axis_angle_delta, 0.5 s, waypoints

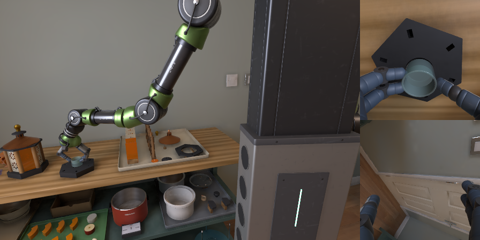R 476 -258 247, 84 -8 -54, 53 -5 84, 126, tips 0 -75 146, 12 74 147, -12 74 147. L 248 802 46, 12 0 -99, -9 100 -1, 39, tips 0 29 129, 12 -28 130, -12 -28 130. Base. Camera -594 288 487, 96 1 -29, 0 -100 -3

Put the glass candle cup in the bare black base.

right position: 0.0 0.0 0.0; index: 0.0 0.0 0.0; middle: 0.0 0.0 0.0
left position: 0.0 0.0 -0.7; gripper: 2.4; thumb: 0.0 -0.7 -0.3; index: 0.0 0.6 -0.2; middle: 0.0 0.5 -0.1
base: 0.0 0.0 0.0
